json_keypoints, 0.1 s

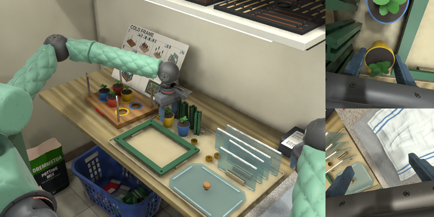R 679 -558 247, 31 14 -94, -27 -94 -23, 110. L 777 121 55, 0 0 -100, -100 1 0, 54. Base. Camera -43 -835 920, 53 64 -55, 77 -64 0
{"right": {"points": [641.5, -575.6, 359.4, 696.5, -497.5, 261.9, 661.8, -619.1, 231.6]}, "left": {"points": [777.1, 121.4, 174.9, 739.7, 121.9, 55.0, 813.7, 120.9, 54.7]}, "base": [0.0, 0.0, 0.000]}

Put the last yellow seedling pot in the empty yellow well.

{"right": {"points": [641.4, -575.5, 359.5, 696.4, -497.4, 262.1, 661.8, -619.0, 231.8]}, "left": {"points": [773.5, 128.4, 197.4, 737.3, 127.7, 77.5, 808.5, 129.2, 77.2]}}
